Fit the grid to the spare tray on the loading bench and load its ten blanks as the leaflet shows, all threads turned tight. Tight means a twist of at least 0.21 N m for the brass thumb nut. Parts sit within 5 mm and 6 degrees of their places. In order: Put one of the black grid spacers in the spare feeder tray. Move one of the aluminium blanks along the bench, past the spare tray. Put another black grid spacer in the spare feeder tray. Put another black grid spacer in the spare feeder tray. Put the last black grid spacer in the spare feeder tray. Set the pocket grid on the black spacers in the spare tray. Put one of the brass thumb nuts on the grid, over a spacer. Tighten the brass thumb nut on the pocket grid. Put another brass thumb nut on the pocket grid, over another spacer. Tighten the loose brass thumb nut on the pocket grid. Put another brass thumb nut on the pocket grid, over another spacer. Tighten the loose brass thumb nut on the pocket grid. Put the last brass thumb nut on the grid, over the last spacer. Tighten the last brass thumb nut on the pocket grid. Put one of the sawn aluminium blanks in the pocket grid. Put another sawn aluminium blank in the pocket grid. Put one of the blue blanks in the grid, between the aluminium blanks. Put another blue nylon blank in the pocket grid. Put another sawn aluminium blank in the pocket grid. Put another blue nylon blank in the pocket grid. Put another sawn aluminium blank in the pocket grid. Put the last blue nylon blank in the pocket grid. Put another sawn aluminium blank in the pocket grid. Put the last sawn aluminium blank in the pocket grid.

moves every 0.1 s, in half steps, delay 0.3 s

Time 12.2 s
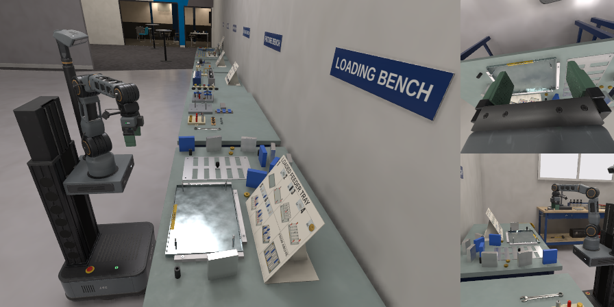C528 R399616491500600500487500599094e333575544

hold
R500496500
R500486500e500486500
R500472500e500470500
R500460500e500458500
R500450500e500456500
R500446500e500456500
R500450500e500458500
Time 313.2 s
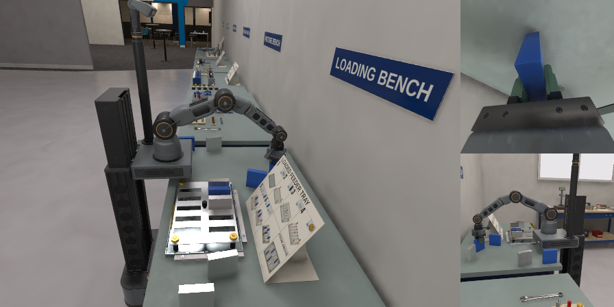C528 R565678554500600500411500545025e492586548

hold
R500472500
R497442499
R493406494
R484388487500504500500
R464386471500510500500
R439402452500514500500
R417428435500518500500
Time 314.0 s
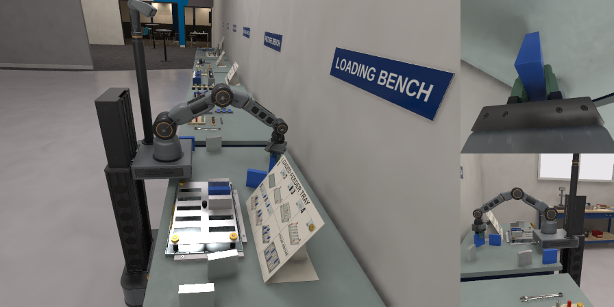C528 R564664553500600500411500546025e489579548

R404452425501522502500
R399476423501524502500
R397488419500524500500
R396496417498524501500
R399498414499526503500
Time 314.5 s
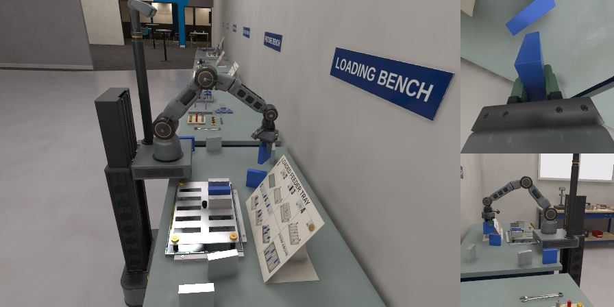C528 R542645536501600501421500561025e467555540

R406500409501526502500
R411498400500526500500
R421498394498528501500
R429498387499528503500
R442500381498528501500
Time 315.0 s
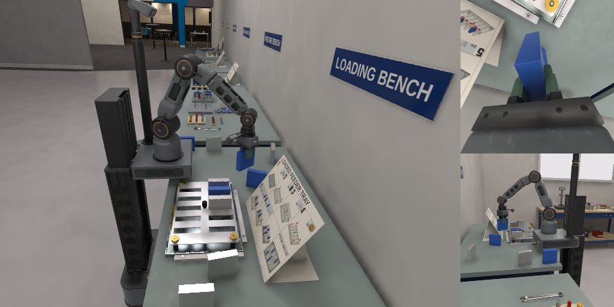C528 R519645516501600501435500576025e453547534

R450500375498528501500
R462500373500528500500
R474498370500528500500
R482500369498528501500
R485504365498528501500
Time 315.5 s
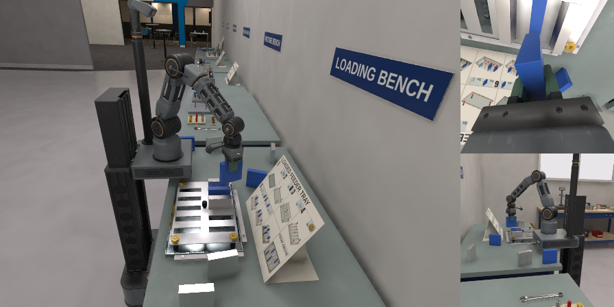C528 R501644482501600501458500591025e446546523

R487514369498526501500
R488526373498524501500
R491550389498522501500
R492570412500518500500
R496572448499510498500
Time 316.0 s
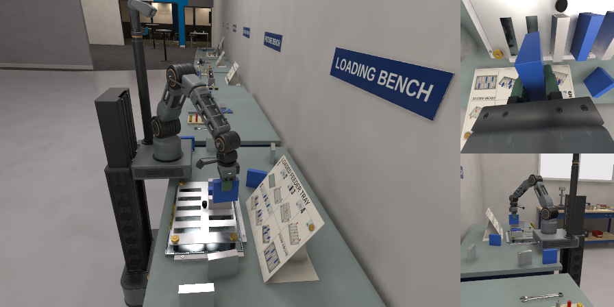C528 R497646452500600500479500598025e450553510

R497558477497504499500
R501532497
hold
hold
hold
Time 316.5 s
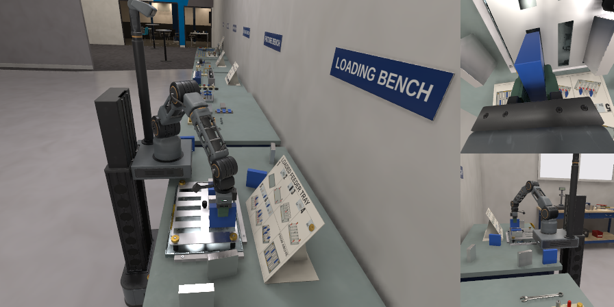C528 R495662436500600500490500599025e455565494

hold
R499498498
hold
R499500498
hold
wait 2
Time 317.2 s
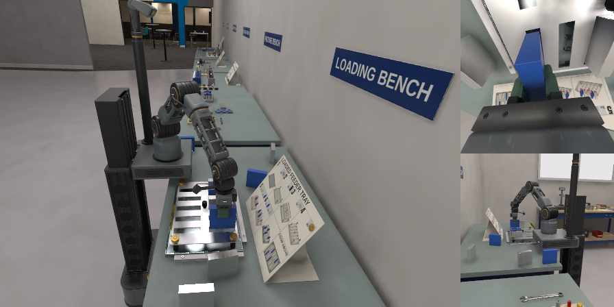C528 R496663436500600500490500599025e455566494

R498510501
R498522501501500497500
R498530501
R500532500
R500538500
R500542500
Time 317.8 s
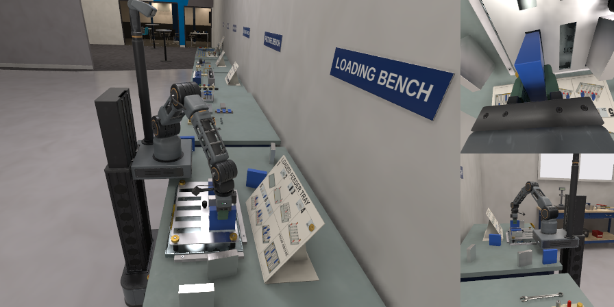C528 R495665436501600500490500599025e456567493

R498536501
R498524501
R500510500
hold
hold
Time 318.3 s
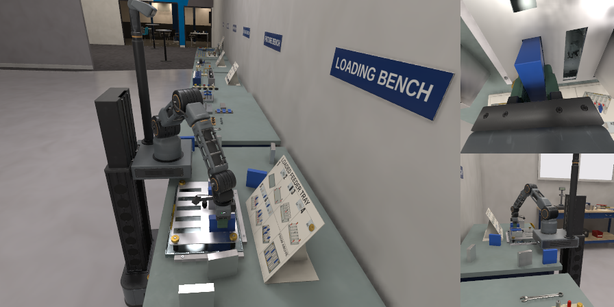C528 R495676436501600500490500599025e458573489

R501502502500500500513
hold
hold
hold
hold
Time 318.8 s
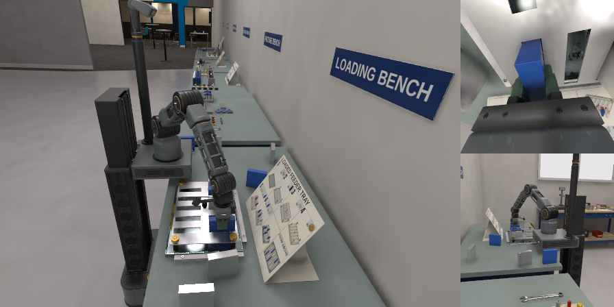C528 R495677436501600500490500599025e458573489

hold
R499484498
R499460498
R500428500
R501398502
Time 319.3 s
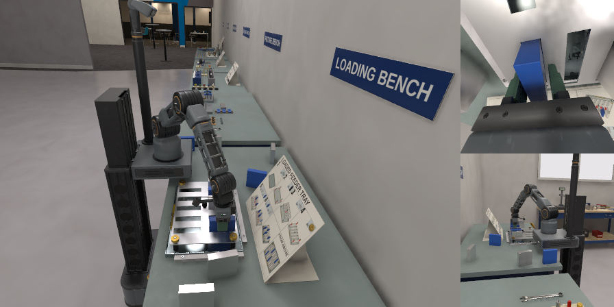C528 R495677436501600500490500599038e458573489

R509392522500494500512
R526412556500486500500
R541446589500480500500
R550480611500474500500
R552502619501472502500
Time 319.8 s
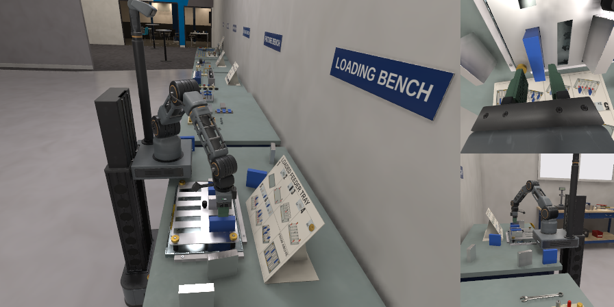C528 R496657437501600500488500599038e454563496

R552508619501472502500
R552508619502472499500
R552508619502472499500
R552508621502472499500
R554508620500472500500
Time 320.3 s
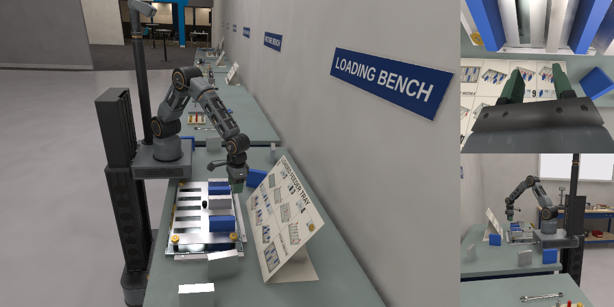C528 R509651465501600499466501594050e456554512

R554508620500472500500
R554508620502472499500
R554508620502472499500
R554508620502472499500
R554510620502472499500
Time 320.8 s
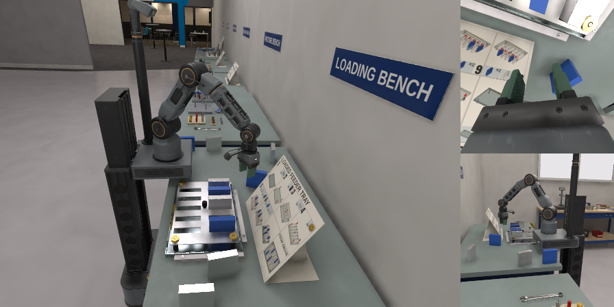C528 R523653497501600499443501582050e461553524

R552510621502472499500
R554508620500472500500
R554508620500470500500
R554510620502470499500
R554510620502472499500
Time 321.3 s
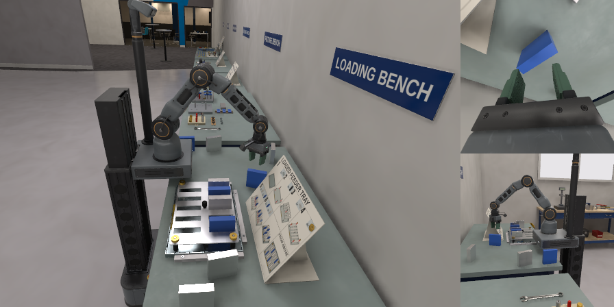C528 R537655528501600500424500565050e469556536

R554508620500472500500
R554508620500472500500
R554508620502472499500
R554510619502472499500
R554510619502472499500
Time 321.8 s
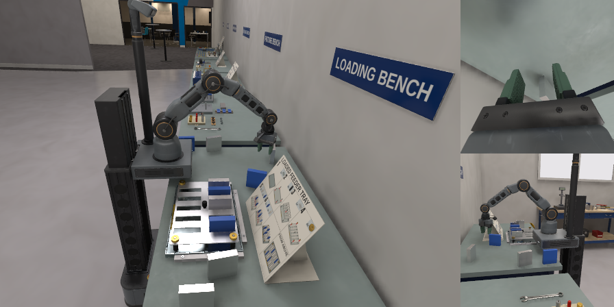C528 R552657560500600500410500543050e479566550

R551512613502474499500
R540518592502480499500
R526526556500486500500
R513524527
R506514510
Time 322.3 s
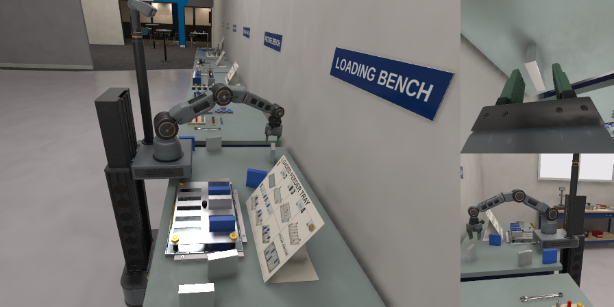C528 R566659591500600500402500519050e489586565

hold
hold
hold
R499518498
R499536498
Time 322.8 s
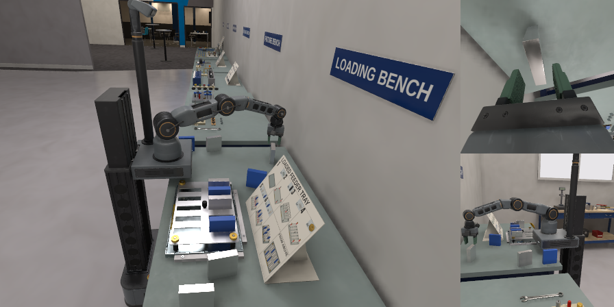C528 R569663599500600500401500513050e492598569

R502552499
R502554499502500499460
R499550498500500500460
R499538498500500500460
R500520500500500500460
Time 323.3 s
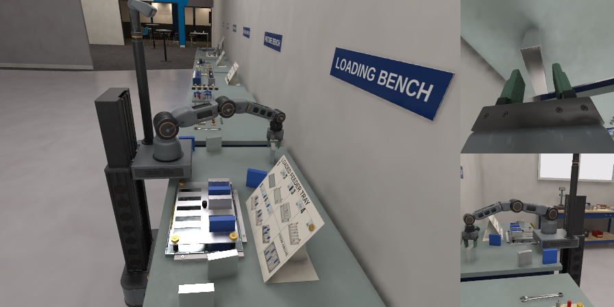C528 R569672599500600500401500513050e492601570

R501506502500500500463
R500498500
hold
R499500503
hold
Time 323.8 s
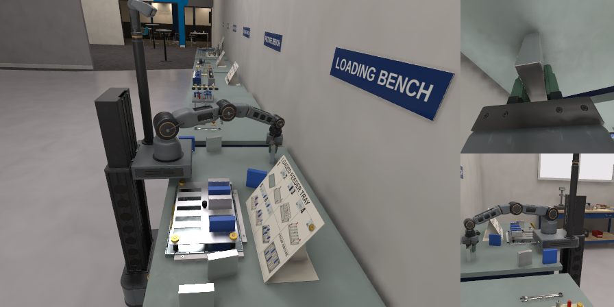C528 R569678599500600500401500513025e493606570

hold
R500500500500500500500
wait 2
R498476496
R495454487500504500500
R480436456502514499500
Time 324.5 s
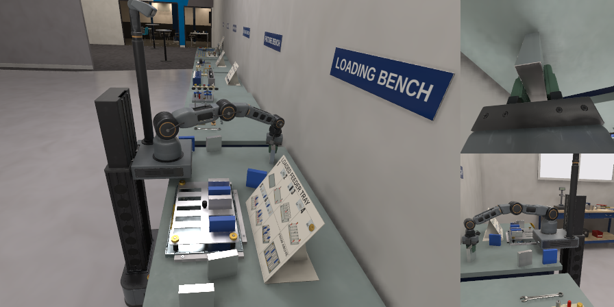C528 R569678599500600500401500513025e493605570

R463436420500522500500
R454440400500526500500
R450446395500528500500
R447450394500530500500
R447450392498530501500
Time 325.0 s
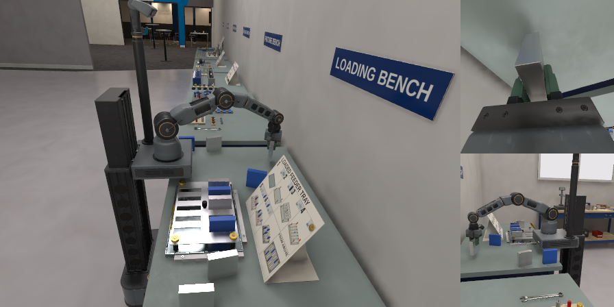C528 R564667588500600500403500524025e490589565

R447452392498530501500
R449454393500530500500
R449454393501530502500
R450452395501530502500
R448452396498530501500
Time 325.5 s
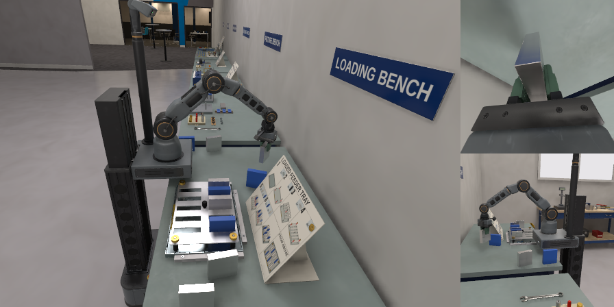C528 R550655560501600500413501549025e478565551

R449454393498530501500
R449456393500530500500
R448458391500530500500
R450466395498528501500
R456478404498526501500
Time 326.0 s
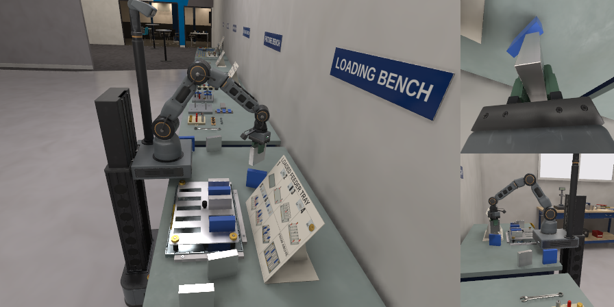C528 R536644532500600500430500571025e464553539

R468500429500520500500
R481514458500512500500
R491514484
hold
hold
